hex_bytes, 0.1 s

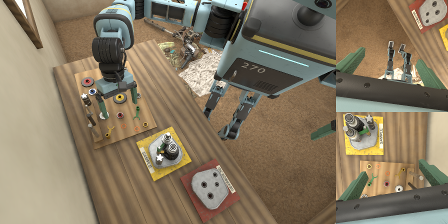R -119 576 321, 8 93 -37, -75 -19 -63, 110. L 517 443 161, 0 100 0, -94 0 34, 110. Base. Camera 1624, 8 88 47, 100 -9 0

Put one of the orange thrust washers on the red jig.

7098117DF7B383296E000800800800800800800000800800800
